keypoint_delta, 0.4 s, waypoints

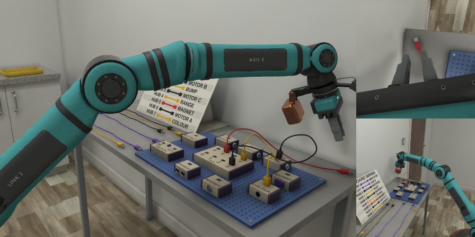R 455 321 837, 38 92 -12, -54 11 -84, 22. Camera 1199, 0 31 95, 100 0 0

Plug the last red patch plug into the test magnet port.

R515584502507496492515491488
